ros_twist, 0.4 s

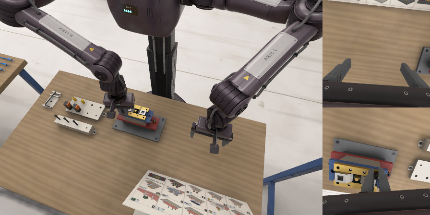R 405 -1 150, 0 -1 -100, 29 -96 1, 10. L 423 361 172, 0 0 -100, 1 -100 0, 110. Base. Camera 709 287 857, -46 -18 -87, -31 95 -3

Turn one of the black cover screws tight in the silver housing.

right_twist: {linear: {x: 0.000, y: -0.004, z: -0.001}, angular: {x: 0.01, y: 0.01, z: -0.50}}
right_gripper: {position: 0.000}
left_twist: {linear: {x: 0.000, y: 0.000, z: 0.000}, angular: {x: 0.00, y: 0.00, z: 0.00}}
left_gripper: {position: 0.110}
cmd_vel: {linear: {x: 0.000, y: 0.000}, angular: {z: 0.000}}
